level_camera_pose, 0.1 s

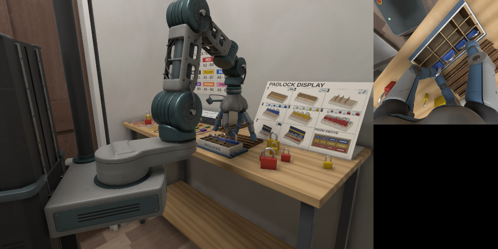R 182 248 838, 0 100 0, 78 0 63, 1, tips 0 -10 156, 97 0 156, 0 10 156, -97 0 156. Base. Camera 1146, -1 24 97, 100 4 0
R546562460500600500578500563001t500500500i500500500m500500500r500500500 B500500500

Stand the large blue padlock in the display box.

R546562460500600500578500563009t500494499m500504500r499500500
